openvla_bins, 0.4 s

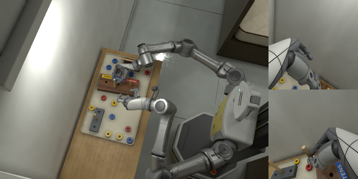R -116 -53 1725, -48 85 22, -84 -52 18, 0, tips 17 39 134, 18 62 135, 7 49 68, -11 46 60. L -43 14 1424, -37 -48 80, 90 -40 18, 27, tips 15 -21 123, 16 -81 124, 7 -47 80, -11 -43 71. Camera 2517, 2 -37 -93

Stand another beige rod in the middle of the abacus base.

141 112 143 128 128 124 0 128 128 128 128 128 128 128 128 128 128 128 128 128 128 128 128 128 128 67 128 128 128 128 128 128 128 128 128 128 128 128
